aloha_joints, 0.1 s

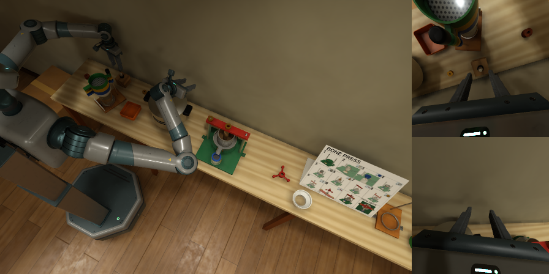R joints 38 63 -28 130 34 -84 -125, 645 -421 346, 81 -14 -57, -17 -99 0, 53. L joints 86 23 -95 80 88 -83 47, 685 114 176, -1 0 -100, 17 99 0, 50. Torso joints 780. Base. Camera -116 -829 1411, 43 16 -89, 43 -90 5
[1.494, 0.404, -1.656, 1.397, 1.528, -1.451, 0.827, 0.39, 0.659, 1.095, -0.480, 2.276, 0.589, -1.465, -2.175, 0.42, 0.780, 0.000, 0.000, 0.000]

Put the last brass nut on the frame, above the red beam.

[1.454, 0.395, -1.665, 1.371, 1.489, -1.413, 0.810, 0.39, 0.658, 1.096, -0.479, 2.277, 0.589, -1.464, -2.174, 0.42, 0.780, 0.000, 0.000, 0.000]
